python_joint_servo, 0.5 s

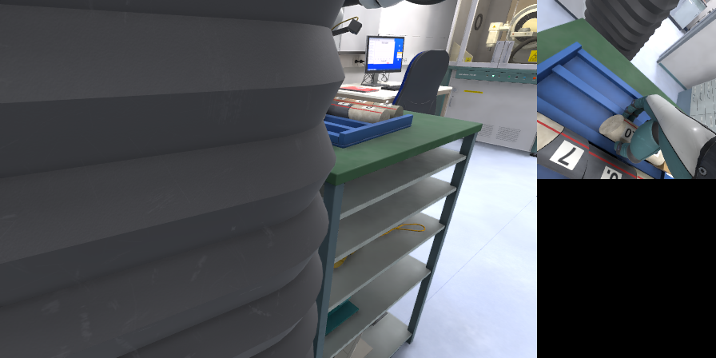R joints -5 62 97 85 -90 -96, 308 -476 924, 5 -23 -97, -20 95 -24, 42, tips 15 19 124, 24 76 125, 7 76 125, -10 42 56, -22 42 51. Torso joints 453. Base. Camera -315 -15 1060, 80 -44 -41, -48 -88 1
arm.servo_j([-0.093, 1.083, 1.698, 1.475, -1.578, -1.668])
arm.gripper.move(0.042)
arm.move_thumb(0.015, 0.019, 0.124)
arm.move_index(0.024, 0.076, 0.125)
arm.move_middle(0.007, 0.076, 0.125)
arm.move_ring(-0.010, 0.042, 0.056)
arm.move_little(-0.022, 0.042, 0.051)
torso.move(0.453)
base.move(0.000, 0.000, 0.000)

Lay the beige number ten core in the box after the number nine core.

arm.servo_j([-0.083, 1.073, 1.683, 1.465, -1.586, -1.679])
arm.gripper.move(0.027)
arm.move_thumb(0.018, 0.053, 0.113)
arm.move_index(0.022, 0.057, 0.121)
arm.move_middle(0.006, 0.059, 0.119)
arm.move_little(-0.021, 0.042, 0.051)
